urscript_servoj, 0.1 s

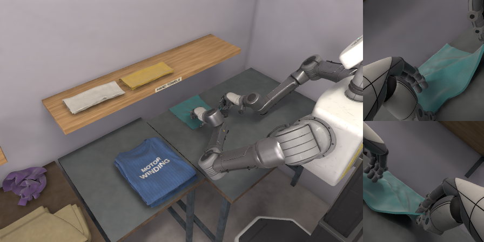R joints 56 46 -100 91 -19 -52 120, 702 -157 71, 42 4 -91, 90 9 42, 0, tips 19 50 133, 26 63 136, 7 54 133, -11 53 131. L joints 39 17 -62 72 -9 -47 73, 734 7 37, 29 -6 -95, -94 17 -30, 46, tips 13 -19 134, 25 -81 135, 6 -81 136, -11 -83 131. Torso joints 812. Base. Camera -128 865 1139, 57 -48 -67, -64 -77 0
servoj([0.9770, 0.7984, -1.7403, 1.5866, -0.3235, -0.9135, 2.0970]) # right
rq_move(255) # right
set_thumb([0.019, 0.050, 0.133]) # right
set_index([0.026, 0.063, 0.136]) # right
set_middle([0.007, 0.054, 0.133]) # right
set_ring([-0.011, 0.053, 0.131]) # right
servoj([0.6874, 0.2960, -1.0835, 1.2485, -0.1607, -0.8240, 1.2688]) # left
rq_move(142) # left
set_thumb([0.013, -0.019, 0.134]) # left
set_index([0.025, -0.081, 0.135]) # left
set_middle([0.006, -0.081, 0.136]) # left
set_ring([-0.011, -0.083, 0.131]) # left
set_torso([0.812])
set_base([0.000, 0.000, 0.0000])

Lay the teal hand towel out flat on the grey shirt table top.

servoj([0.9564, 0.7811, -1.7452, 1.5340, -0.3782, -0.9068, 2.1456]) # right
set_thumb([0.019, 0.065, 0.125]) # right
set_index([0.022, 0.047, 0.130]) # right
set_middle([0.007, 0.053, 0.132]) # right
servoj([0.7084, 0.3161, -1.0784, 1.2723, -0.0502, -0.8772, 1.2199]) # left
rq_move(144) # left
set_thumb([0.013, -0.020, 0.134]) # left
set_ring([-0.011, -0.082, 0.132]) # left
set_base([0.000, 0.000, -0.0001])
